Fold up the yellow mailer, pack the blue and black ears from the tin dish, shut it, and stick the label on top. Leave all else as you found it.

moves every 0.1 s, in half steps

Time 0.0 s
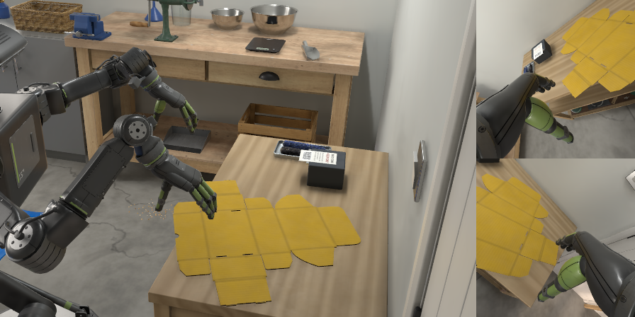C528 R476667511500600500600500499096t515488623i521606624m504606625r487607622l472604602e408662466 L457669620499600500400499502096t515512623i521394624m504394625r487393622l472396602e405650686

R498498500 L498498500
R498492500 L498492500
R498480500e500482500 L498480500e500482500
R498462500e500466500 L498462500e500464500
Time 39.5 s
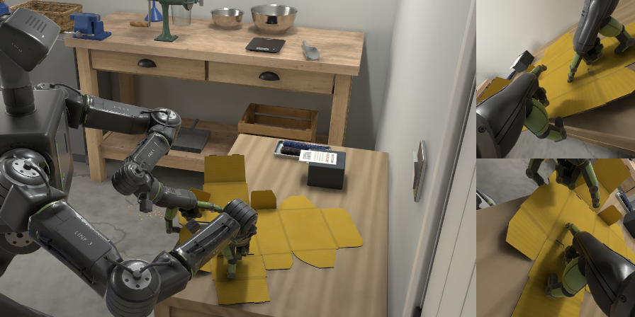C528 R501716519503599488489512599062t514518606i525646594m506544574r490540566l479539560e459668443 L476707547520598506407521471064t515486608i526357597m506457574r490460566l479461560e451663612

L533470507491498524500e505462518
L540470508491498524500e507450517
L548470509494498517500e505458518
L556474512496498511500e502472512
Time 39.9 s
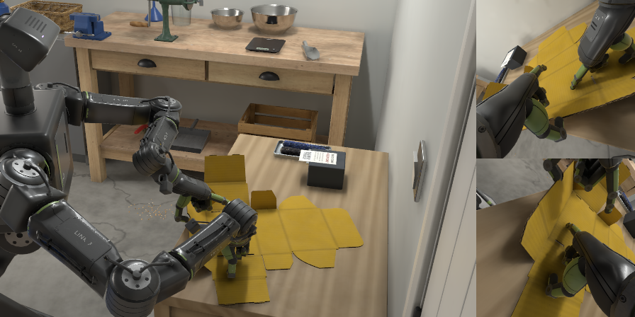C528 R501716519503599488489512599062t514518606i525646594m506544574r490540566l479539560e459668443 L482700548504600502405505470064t515486607i526357597m506457574r490460566l479461560e452655616

L558482512
L556492512
L538500509
L513502504500500500500
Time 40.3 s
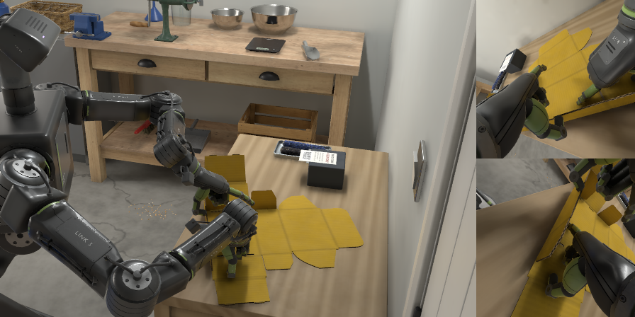C528 R501716519503599488489512599062t514518606i525646594m506544574r490540566l479539560e459668443 L492697549502600500405502470062t516484607i526357597m506457574r490460566l479461560e453652617

L482496499
L455488494e500494502
L436464491e506460497
L430444488e509426495
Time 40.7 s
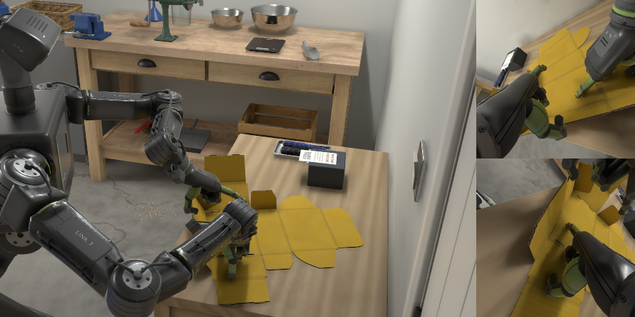C528 R501716519503599488489512599062t515518606i526646594m506544574r490540566l479539560e459668443 L484694548502600500405502470062t516483607i526357597m506457574r490460566l479461560e453649617

L448456491e507436493
L477480497
hold
hold
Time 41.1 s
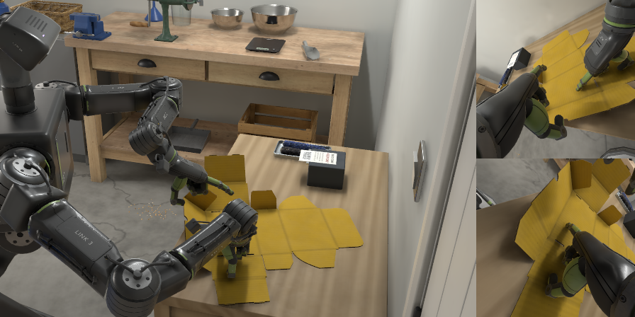C528 R501716519503599488489512599062t515518606i526646594m506544574r490540566l479539560e459668443 L478689547502600500405502470062t516483607i526357597m506457574r490460566l479461560e454641616

hold
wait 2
L496498499
hold
L498498500
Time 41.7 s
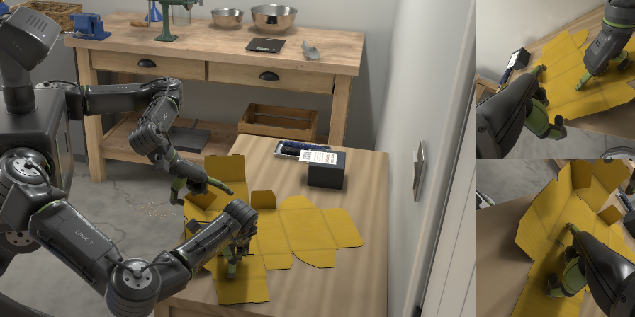C528 R501716519503599488489512599062t515518606i526646594m506544574r490540566l479539560e459668443 L478689547502600500405502470062t516483607i526357597m506457574r490460566l479461560e454641616

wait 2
Lt500500501i500501502m500500501
Lt501504507i499508510m500499510r500500503
Lt503512515i497518518m499491530r499500521l502504511
Lt502523515i496527521m498464546r497477548l499493535
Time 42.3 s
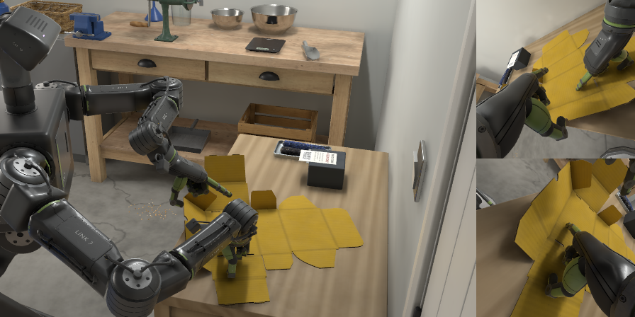C528 R501716519503599488489512599062t515518606i526646594m506544574r490540566l479539560e459668443 L478688547502600500405502470063t517488615i525365606m506456587r490461572l479462562e454641616

Lt499523509i496526517m498442539r496445551l495462547
Lt497517501i498519510m499448519r498441532l491437530
Lm500471503r500457507l493449509
Lm500489499r501481498l498473495
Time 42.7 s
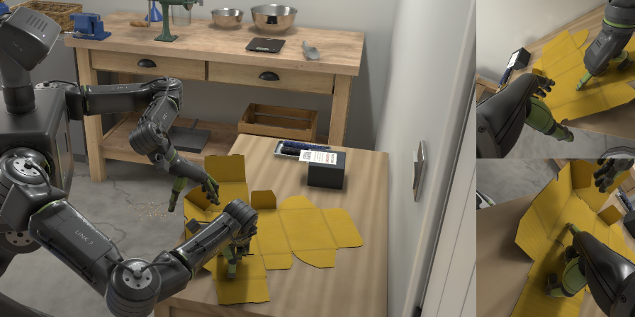C528 R501716519503599488489512599062t515518606i526646594m506544574r490540566l479539560e459668443 L478689547502600500405502470096t516511623i522393624m504397626r487402623l472408607e454641616

Lr500491498l501490496
hold
Lr500498500l500496498
Ll500497499
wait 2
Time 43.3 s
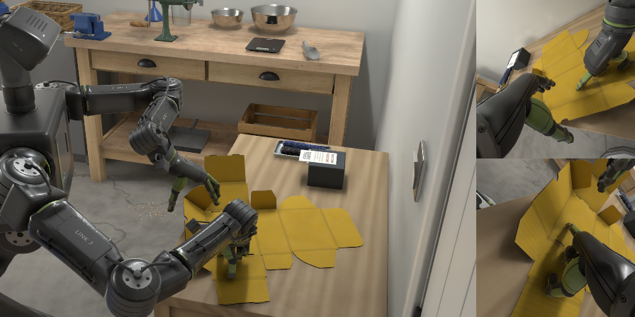C528 R501716519503599488489512599062t515518606i526646594m506544574r490540566l479539560e459668443 L478688547502600500405502470096t515512623i522394624m504393625r487393622l472396603e454641616

L491494522504510485500t500494501i499505501m500504500r500504500l500503502e491470524
L482490545506520471500t500484502i499515501m500512500r500512500l500510505e479454550
L478490556507524467500t500485501i500515501m500512500r500512500
L479496552508524471500t500493500m500512500r500512500l500505502
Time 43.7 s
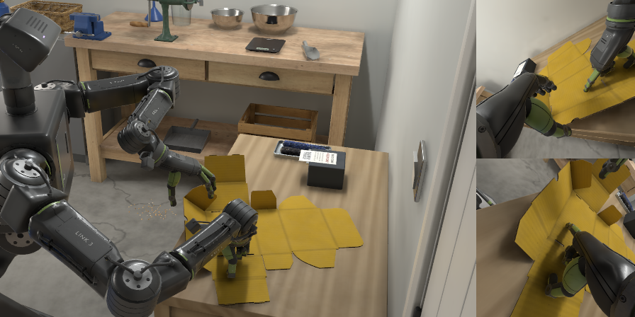C528 R501716519503599488489512599062t515518606i526646594m506544574r490540566l479539560e459668443 L476687555519598503404519481079t515499625i521408626m504404625r487403622l472405607e450635624

L488524530505514481500t500497500m500505500r500505500l500504501
L496552511t500498500i500499500m499500500r500504500
L500566500i500501500m500502500e505538495
Re501506506 L504564499e503534493
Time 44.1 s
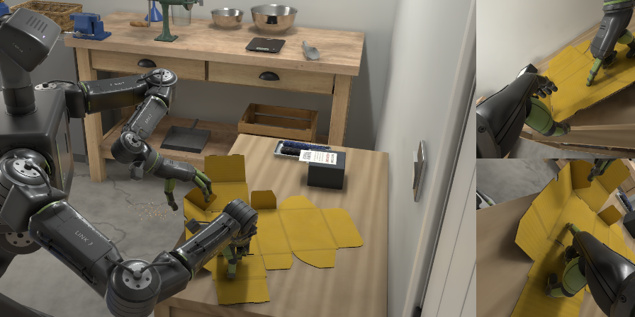C528 R501716519503599488489512599062t515518606i526646594m506544574r490540566l479539560e459668443 L475696559527596503405527488072t515496624i521410626m504408625r487410622l473412609e449640628

L514538500500500502500i500501500
L527510502499500506500
L537490507498500514500
L542480508497500521500
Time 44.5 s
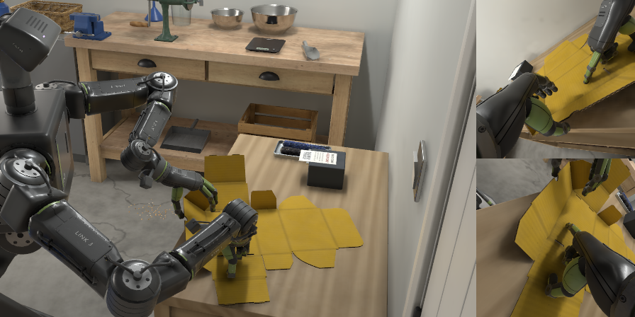C528 R501716519503599488489512599062t515518606i526646594m506544574r490540566l479539560e459668443 L479701559522598503403522488070t515496624i521411626m504410625r487410622l473412610e448642630

Re501506506 L541480506497500521500e490488518
L537486505497500521500t499499500
L525502506495500521500
L515514506493500521500
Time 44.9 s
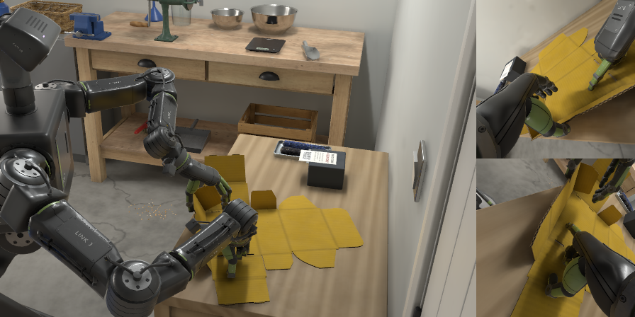C528 R501716519503599488489512599062t515518606i526646594m506544574r490540566l479539560e459669443 L486699560506600500401506487072t515497624i521411626m504410625r487410622l473412610e446640632

L507522505491500522500
L505526503493500519500t500497501
L505538503496500513500
L504550501t500496501
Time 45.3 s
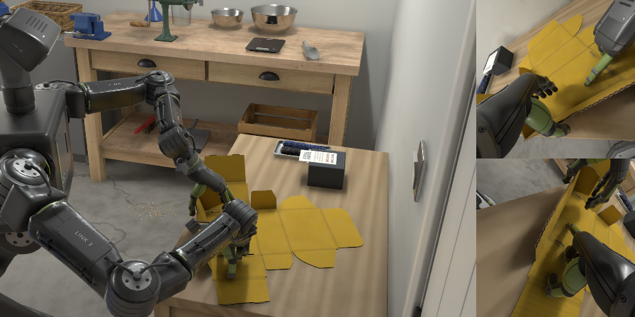C528 R501716519503599488489512599062t515518606i526646594m506544574r490540566l479539560e459669443 L487704561492600496401491488072t515498624i521411626m504410625r487410622l473412610e446643633

L500550502t500495501e500526498
R497518492490498501500 L500540500t500496500e500520498
R515488494496504503500 L500524502e500512498
R542460496504510501500i501497504 L498520500i500502500m500500501r500506500l499502500e500508500
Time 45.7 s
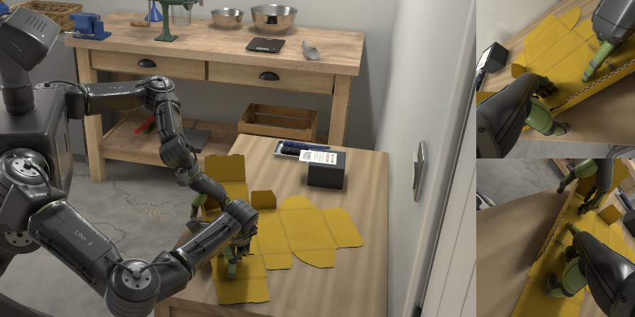C528 R502715518501599489490511599061t516517606i528643598m506544574r490540566l479539560e459668443 L488711561493600495401492488069t515495624i521411626m504412625r487410622l473412610e445646633

R579466503510514499500i499499501 Lt500494500i500504500m500501500l499502500e500508500
R605494511512514498500i498505495 Lm500501501l499500499
R617512513514514500500i499502497 Lt501497501i500501500m501500501l499497498
R611518512514514500500 Lt501499501i500499500l499497498
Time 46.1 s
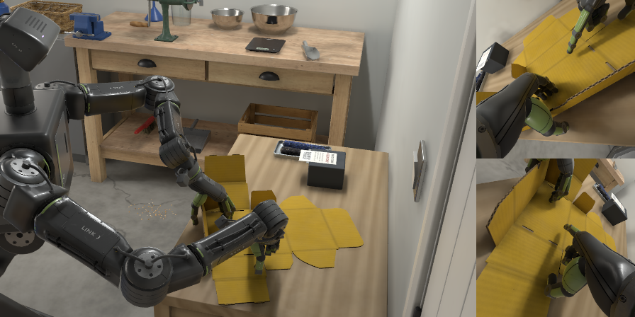C528 R521712520500600498501502600061t516517607i527643598m506544574r490540566l479539560e465667453 L488711561493600495401493488065t515493624i521414626m503413625r487416622l473417611e445646633

R570520508i500501499 Lt500501501i500498500l499497498
R525522502 Ll499497498
R504512499 Lt500499500i500498500m500498501l499496498
Lt500499500
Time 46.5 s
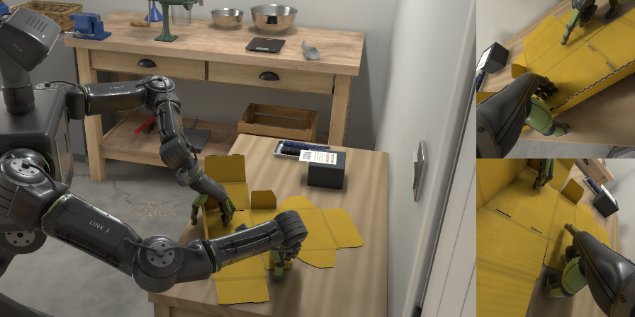C528 R530716521500600502504498600062t516517606i527644597m506544574r490540566l479539560e467667461 L488711561493600495401493488070t515497625i521412626m504413625r487416622l473418611e446646633

R500504500 Lt500496500i500501500m500499501
Li500501500
Lt501497501
R499504508 Li500499500
R498504516 Lt500499500
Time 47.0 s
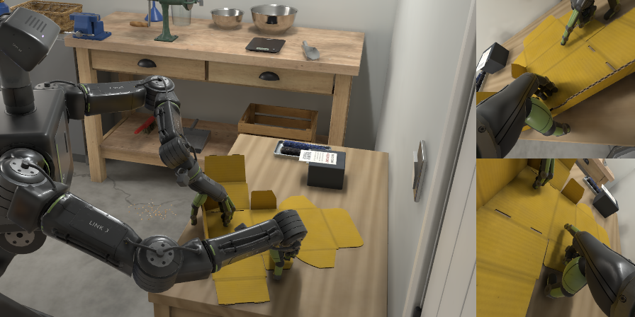C528 R530716522500600501504499600062t516517606i527644597m506544574r490540566l479539560e467668461 L488711561493600495401493488070t515497625i521412626m503412625r487416622l473417611e446646633

R498504525
R498500525504500499500e503498504 Lt501494500i500502500
R497488519516500500500 Lt501495501
R496476515530500500500 Lt500497501i500501500
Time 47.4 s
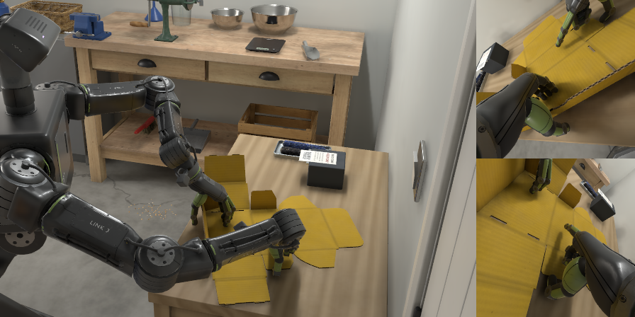C528 R530714525501600508505492600064t515515607i527644597m506544574r490540566l479539560e468668461 L488711561493600495401493488068t515495624i521413626m503413625r487416622l473417611e446647633

R498468514536500499500 Li500499500
R496466515534500499500 Lt500499500
R495466519518500499500 Lt500499500i500498500
R498470516500500500500 Lm501499501
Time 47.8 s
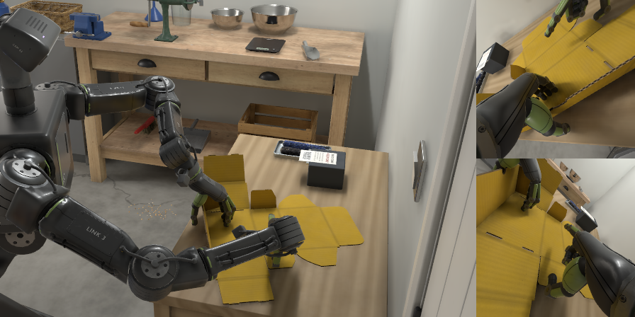C528 R530708529502597525504475597062t516517607i527644597m506544574r490540566l479539560e465671458 L488711561494600495401493488070t515497624i521412626m503412625r487416622l473417611e446647633

R498470525486500500500 Lt501500500
R496472531480500501500 Ll500497498
R494476545476500501500 Lt500499500
R492480556478500501500 Lt500499500
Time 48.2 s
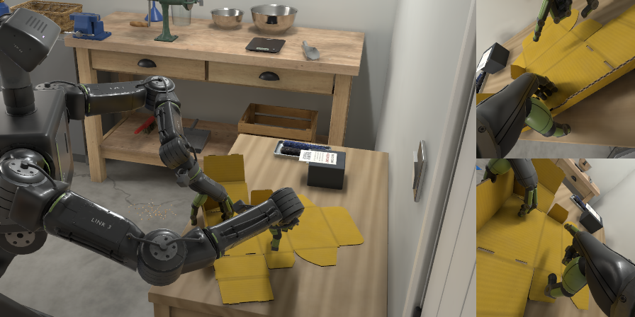C528 R529702536501599511504489599062t516517607i527644597m506544574r490540566l479539560e469665463 L488711561494600496401493488071t515498624i521412626m503412625r487416622l474417611e446647633

R491492562
R493508560500500500500
R493526551510500499500
R494536541516500500500
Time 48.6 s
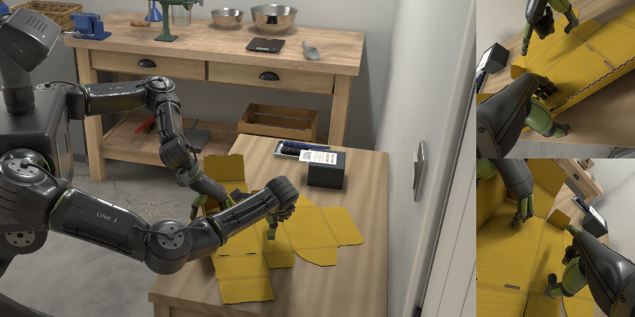C528 R527705548501599512504488599062t516517607i527644597m506544574r490540566l479539560e471665472 L488711561494600496401493488072t515499624i521412626m503412624r487416622l474417611e446647633

R496540527514500500500e491526509
R498536516510500499500
R499522508506500499500
R498504502
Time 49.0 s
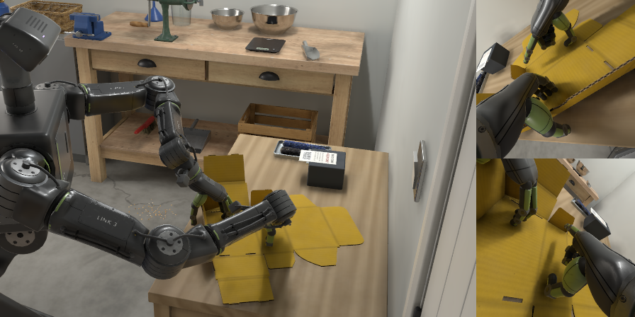C528 R527711552501598519504481598062t516517607i527644597m506544574r490540566l479539560e469670474 L488711561494600496401493488072t515499624i521412626m503412624r487416622l474417611e446647633

R501474492496502501500
R503448481488502500500
R505426467484500500500
R501424453482500501500
